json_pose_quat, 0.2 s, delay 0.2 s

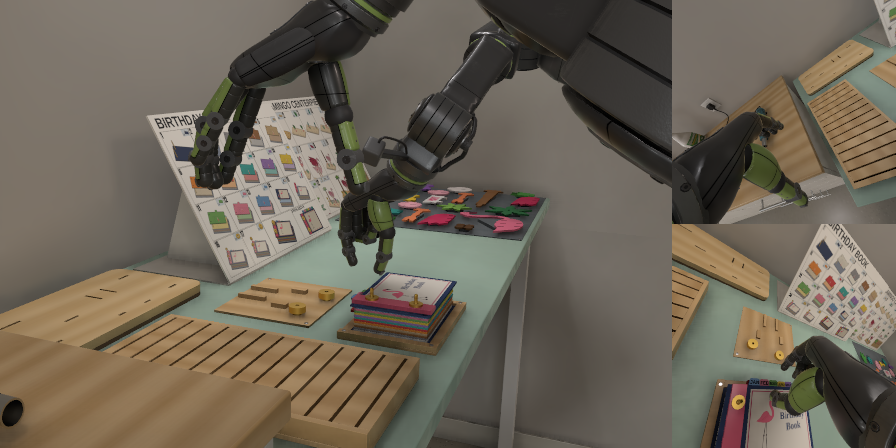R 483 -145 60, 0 0 -100, 87 -49 0, 21, tips 15 22 124, 15 71 125, 6 44 74, -10 40 66, -21 39 59. L 457 240 240, 0 0 -100, -100 0 0, 96, tips 15 12 123, 21 -106 124, 4 -106 125, -13 -107 122, -28 -104 102. Base. Camera 261 763 331, 27 -93 -23, -96 -29 2
{"right": {"position": [0.483, -0.145, 0.060], "rotation": [0.002, 0.863, 0.505, 0.000], "gripper": 0.021, "thumb": [0.015, 0.022, 0.124], "index": [0.015, 0.071, 0.125], "middle": [0.006, 0.044, 0.074], "ring": [-0.010, 0.040, 0.066], "little": [-0.021, 0.039, 0.059]}, "left": {"position": [0.457, 0.240, 0.240], "rotation": [0.001, 0.707, -0.707, -0.001], "gripper": 0.096, "thumb": [0.015, 0.012, 0.123], "index": [0.021, -0.106, 0.124], "middle": [0.004, -0.106, 0.125], "ring": [-0.013, -0.107, 0.122], "little": [-0.028, -0.104, 0.102]}, "base": [0.000, 0.000, 0.000]}

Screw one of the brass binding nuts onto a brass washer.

{"right": {"position": [0.515, -0.168, 0.063], "rotation": [0.003, 0.771, 0.636, 0.003], "thumb": [0.015, 0.021, 0.124], "index": [0.015, 0.072, 0.125]}}
